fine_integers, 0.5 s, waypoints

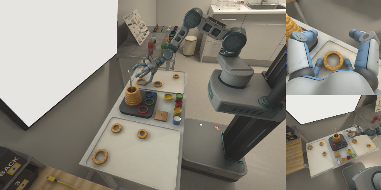R 651 -62 66, 74 48 -47, 10 -77 -62, 124, tips 0 -72 158, 72 0 158, 0 72 157, -71 0 157. Base. Camera 351 716 632, 25 -69 -67, -96 -29 -6
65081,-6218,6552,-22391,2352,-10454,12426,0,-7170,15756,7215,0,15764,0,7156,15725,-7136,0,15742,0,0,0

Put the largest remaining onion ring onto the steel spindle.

65113,-6263,6024,-22302,2255,-10489,9787,0,-5441,15758,5455,0,15767,0,6248,15733,-6275,0,15739,8,0,-6
